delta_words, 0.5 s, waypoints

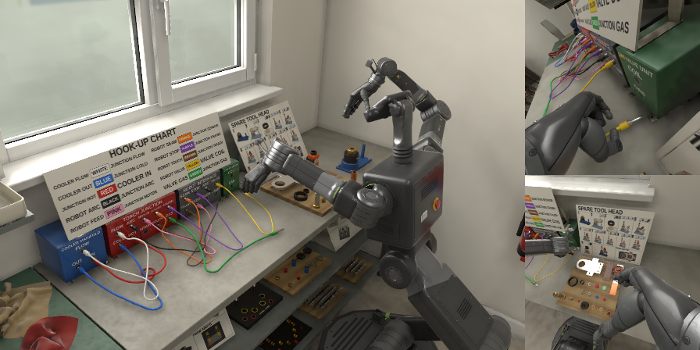R 406 643 1773, -15 79 -60, -70 34 63, 96, tips 15 -12 123, 21 106 124, 4 106 125, -13 107 122, -28 104 102. L -34 943 1623, -15 98 16, 73 0 69, 9, tips 17 -30 107, 18 -64 108, 6 -43 74, -10 -40 66, -21 -39 59. Base. Camera 974, 1 47 88, 100 -2 0

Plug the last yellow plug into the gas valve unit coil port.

R right 0t500500500 L left 2 down 34 away 1 tipaway 0 open 1t500500500i500500500m500500500l499500499 B500500500
